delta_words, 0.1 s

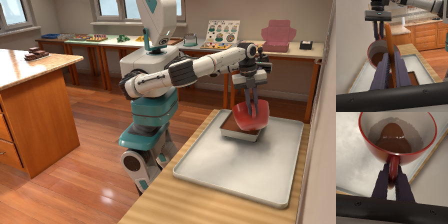R 324 528 1037, 16 99 -4, 98 -16 -10, 14. L 411 488 1355, -48 4 -88, -88 0 48, 12. Base. Camera 762, -3 44 90, 100 7 0

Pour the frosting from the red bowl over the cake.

R left 17 down 12 near 8 tipaway 8 cw 9 tipright 3 close 14 L right 0 close 12 B500500500
